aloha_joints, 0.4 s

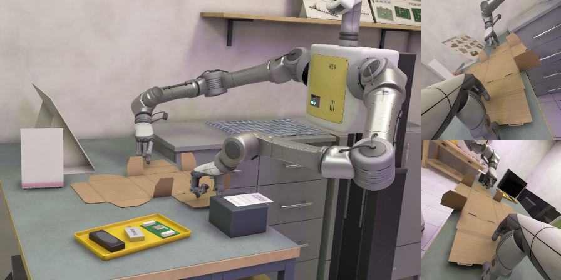R joints 47 59 -50 83 111 -60 -58, 660 -305 17, -2 11 -99, 25 96 10, 32, tips 14 15 123, 16 81 124, 6 47 81, -11 43 71. L joints 38 51 -51 112 66 -49 -2, 601 138 16, 1 -11 -99, -49 86 -10, 33, tips 14 -15 123, 17 -81 123, 7 -47 80, -11 -43 71. Torso joints 742. Base. Camera 1139 1469 522, -37 -90 -22, -93 36 6
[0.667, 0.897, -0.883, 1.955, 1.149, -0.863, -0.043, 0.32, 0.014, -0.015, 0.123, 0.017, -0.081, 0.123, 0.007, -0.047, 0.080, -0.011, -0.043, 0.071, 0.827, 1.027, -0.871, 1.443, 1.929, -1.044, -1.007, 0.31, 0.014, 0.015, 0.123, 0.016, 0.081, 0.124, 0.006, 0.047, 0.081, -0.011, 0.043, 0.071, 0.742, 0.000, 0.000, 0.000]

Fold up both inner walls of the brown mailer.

[0.713, 0.877, -0.874, 1.988, 1.132, -0.909, 0.027, 0.20, 0.017, -0.028, 0.121, 0.017, -0.081, 0.123, 0.007, -0.047, 0.081, -0.011, -0.044, 0.070, 0.853, 1.049, -0.869, 1.529, 1.912, -1.034, -0.910, 0.20, 0.016, 0.027, 0.122, 0.016, 0.081, 0.124, 0.006, 0.048, 0.081, -0.011, 0.043, 0.071, 0.742, 0.000, 0.000, 0.000]
